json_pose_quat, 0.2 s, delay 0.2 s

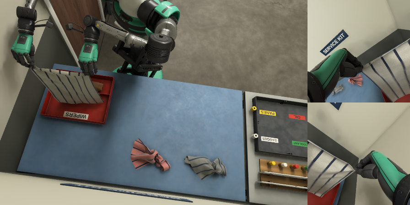R 614 -92 1207, 34 23 -91, 75 52 41, 0, tips 14 46 124, 22 51 126, 4 47 125, -13 47 122, -28 49 109. L 468 119 1210, 35 23 -91, -74 -52 -42, 0, tips 13 -44 124, 20 -51 126, 3 -47 125, -13 -47 122, -27 -49 109. Base. Camera 655 625 2083, -31 -19 -93, -66 75 7
{"right": {"position": [0.614, -0.092, 1.207], "rotation": [0.097, 0.453, 0.866, 0.185], "gripper": 0.000, "thumb": [0.014, 0.046, 0.124], "index": [0.022, 0.051, 0.126], "middle": [0.004, 0.047, 0.125], "ring": [-0.013, 0.047, 0.122], "little": [-0.028, 0.049, 0.109]}, "left": {"position": [0.468, 0.119, 1.210], "rotation": [0.187, -0.866, 0.452, -0.102], "gripper": 0.000, "thumb": [0.013, -0.044, 0.124], "index": [0.020, -0.051, 0.126], "middle": [0.003, -0.047, 0.125], "ring": [-0.013, -0.047, 0.122], "little": [-0.027, -0.049, 0.109]}, "base": [0.000, 0.000, 0.000]}

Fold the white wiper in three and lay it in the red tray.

{"right": {"position": [0.602, -0.100, 1.228], "rotation": [0.099, 0.453, 0.865, 0.191], "thumb": [0.017, 0.066, 0.116], "index": [0.020, 0.037, 0.120], "middle": [0.005, 0.041, 0.122], "ring": [-0.013, 0.048, 0.122], "little": [-0.027, 0.049, 0.109]}, "left": {"position": [0.455, 0.110, 1.230], "rotation": [0.195, -0.864, 0.451, -0.106], "thumb": [0.017, -0.063, 0.116], "index": [0.020, -0.037, 0.120], "middle": [0.005, -0.042, 0.123]}}
